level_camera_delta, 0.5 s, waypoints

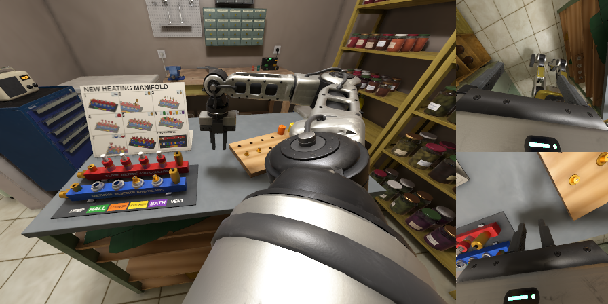R -32 318 438, -1 100 0, 100 1 0, 27. L -359 110 -195, 0 100 0, 47 0 88, 110. Base. Head -62 38. Camera 428, 0 62 78, 100 0 0

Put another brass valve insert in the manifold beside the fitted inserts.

R665523579500500500500 B500500500
